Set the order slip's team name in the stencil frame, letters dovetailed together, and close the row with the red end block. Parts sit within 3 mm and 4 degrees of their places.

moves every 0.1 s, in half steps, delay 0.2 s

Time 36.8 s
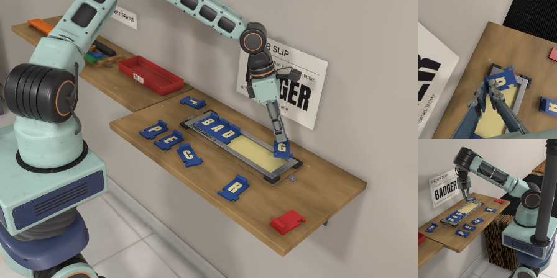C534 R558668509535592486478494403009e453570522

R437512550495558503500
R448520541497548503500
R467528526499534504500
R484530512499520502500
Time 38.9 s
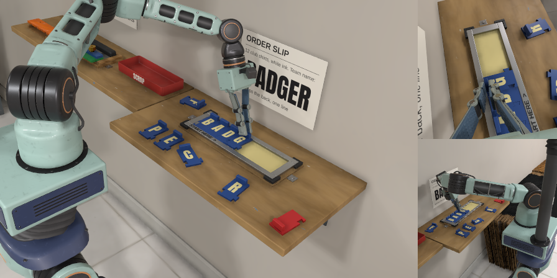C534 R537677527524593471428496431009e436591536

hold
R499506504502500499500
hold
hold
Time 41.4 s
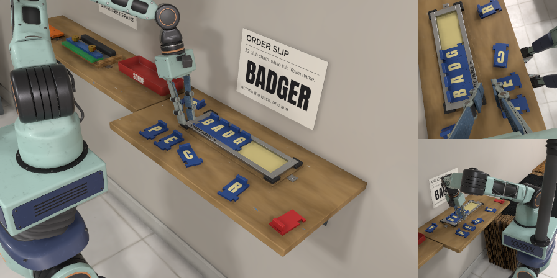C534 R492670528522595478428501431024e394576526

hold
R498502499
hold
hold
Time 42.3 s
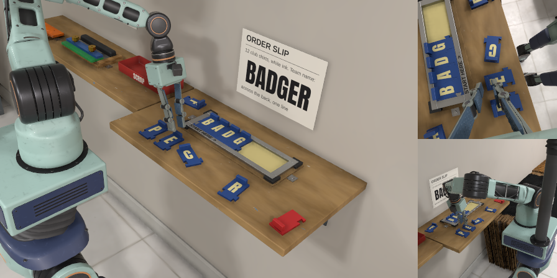C534 R487676527520596478428500431024e392579526

R501508498
R501504498
hold
hold
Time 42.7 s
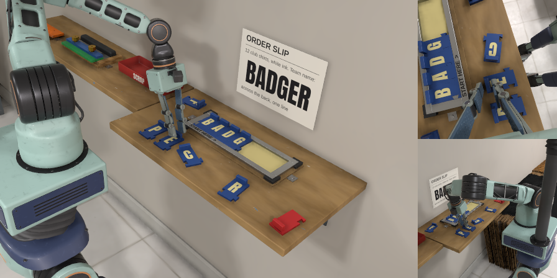C534 R487680527520596479428500431024e393580527

R500500500500500500476
hold
hold
hold
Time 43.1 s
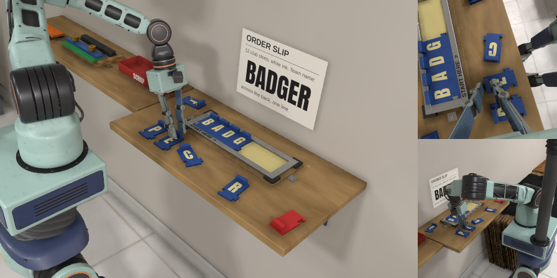C534 R487680526520596479428500431023e393580527

hold
hold
hold
hold
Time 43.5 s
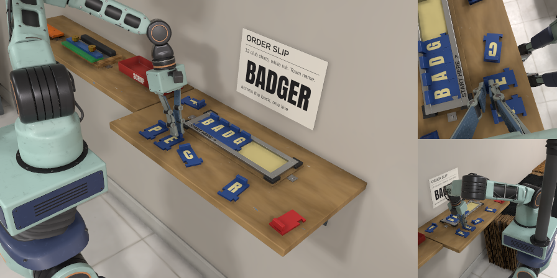C534 R487680526520596479428500431009e393580527

R500478500
R504456499
R531452495499500502500
R562460489497500503500
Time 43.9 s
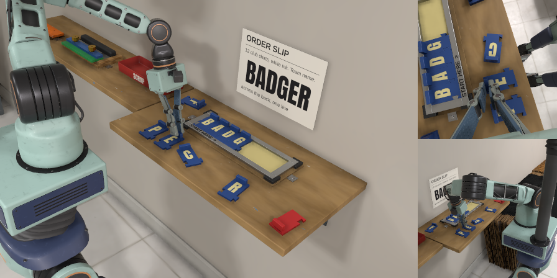C534 R488678526520596479428500431009e392579527

R586476486
R597488483497500503500
R599496482497500503500
R601498483497500503500
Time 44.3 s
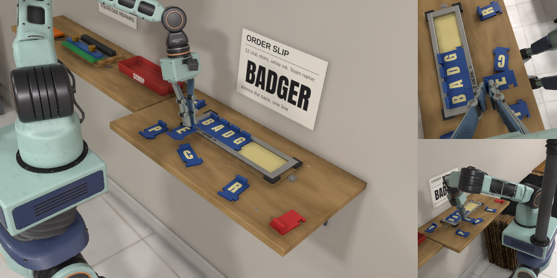C534 R499670524519596477428498431009e403576529

R599500482
R599502482499500502500
R599502484498500501500
R594504485497500503500
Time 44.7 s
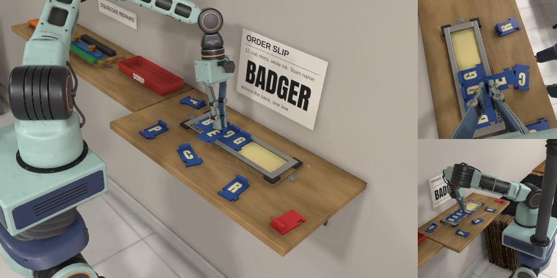C534 R521669520515596475428493431009e425579532

R582510485
R567516487500498500500
R544522492500498500500
R524524497
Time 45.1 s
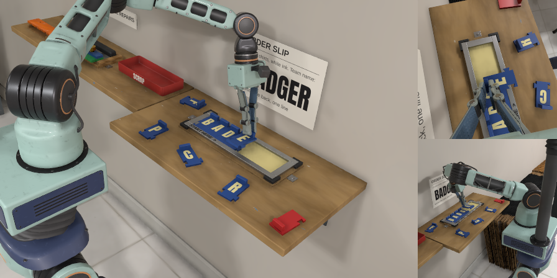C534 R541670516513595473428490432009e446584531

R509516498
hold
hold
hold
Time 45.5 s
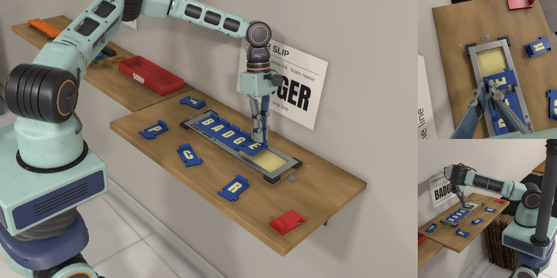C534 R548675515513595473428490431009e453588531

hold
R496506507
R492512512498500499500
R491512516
R495508517
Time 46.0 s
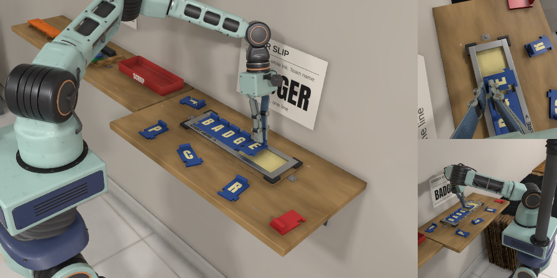C534 R547675516513595473428490431009e453588531

R496504513
R495502509502500499500
R496500507507498496500
R497500503509498492500
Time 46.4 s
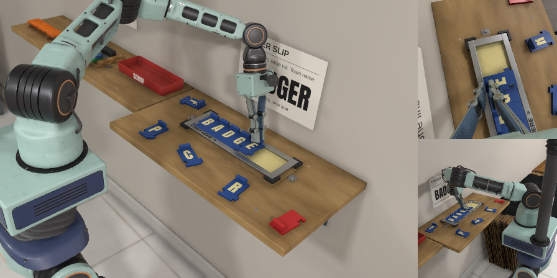C534 R546677518513595471428489431009e451590532

R499500504509500492500
R499502504509500492500
R499504502508500494500
R499508502506500495500
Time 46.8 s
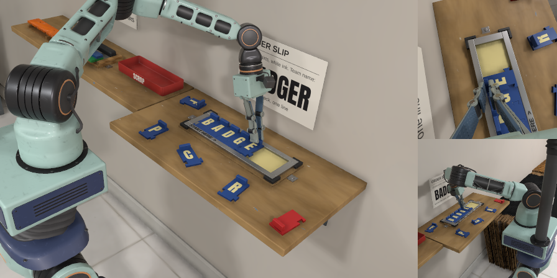C534 R545677518517596476428496431009e448587532

hold
hold
R501504502502500501515
hold
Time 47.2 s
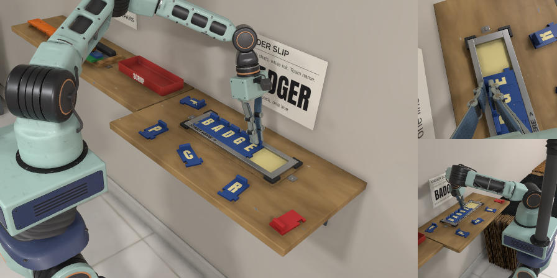C534 R545678518521596479428500431009e446586532

hold
hold
R500500500
R500480500
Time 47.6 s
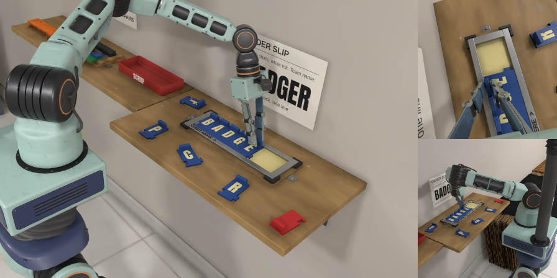C534 R545678519521596480428501431023e446586532

R497458495
R486452464500496500500
R472464433500494500500
R466480412500494500500e474456488
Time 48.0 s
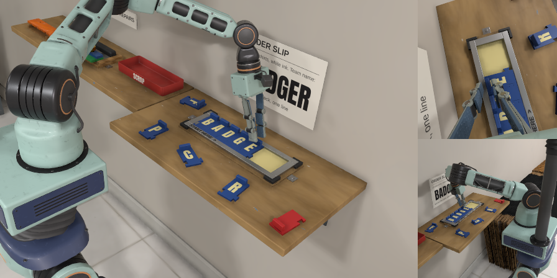C534 R545674518521596480428501431024e445583532

R462494405499492502500
R461500401498492501500
R462504403498492499500
R466508412498492499500
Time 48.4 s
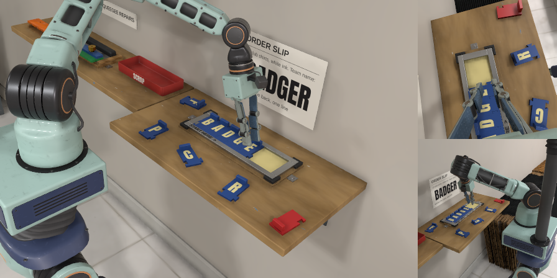C534 R538669501522596481432501427024e441573528

R474514425498494501500
R486520448
R493524467498498501500
R498516485
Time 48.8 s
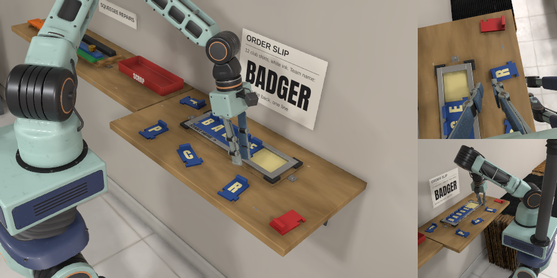C534 R531671482523596482436501423024e441564523

hold
hold
hold
hold
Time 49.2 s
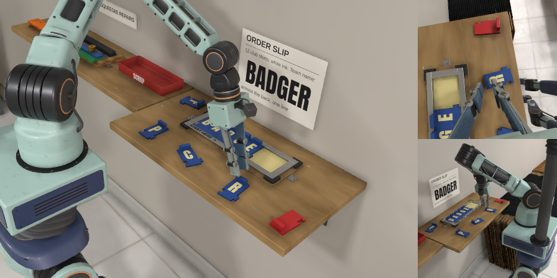C534 R530674477523596481437500423024e444564522

R502512499
R506524495
R506526493
R506520495
R503514497
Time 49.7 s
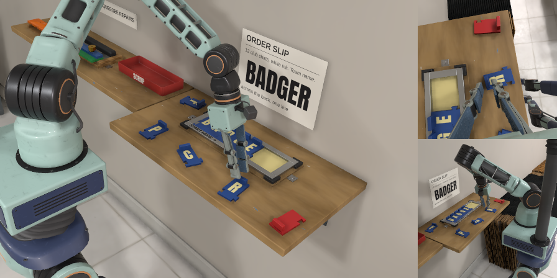C534 R530677477523596481437500423024e446565523

R502510499
hold
hold
R500500500502500501476
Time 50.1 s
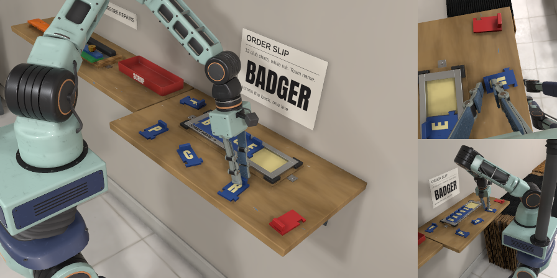C534 R531680476523596481437500423024e448567523

hold
hold
hold
hold
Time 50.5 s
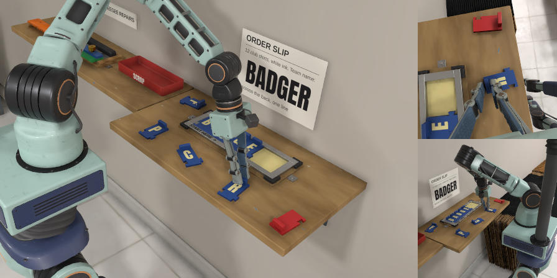C534 R532680476522596482437500423013e449566522

hold
hold
hold
R500478500
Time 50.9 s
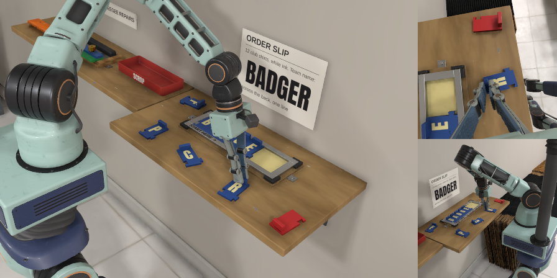C534 R531680476522596482437500423009e449566522

R503456503498502499500
R518450524498504501500
R539460551497506503500
R554476569494508507500
